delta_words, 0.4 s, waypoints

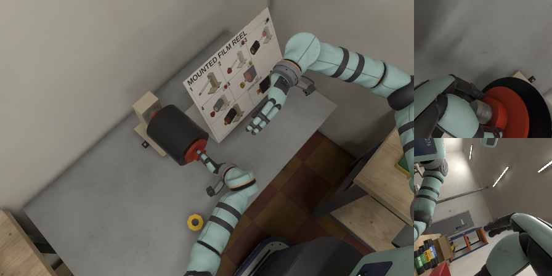R 80 606 297, -65 60 -47, -14 -70 -70, 81, tips 13 -13 102, 18 91 103, 3 92 104. L -61 904 330, -71 -2 71, -8 -99 -11, 35, tips 13 -15 105, 18 -63 105, 4 -62 105. Base. Camera 1053, -4 92 39, 100 4 0

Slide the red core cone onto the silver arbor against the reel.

R right 1 near 1 tipaway 0t500501500i500501500m500500500 L left 6 up 2 away 5 tipaway 0 close 15t502471491i500522494m500512497 B500500500
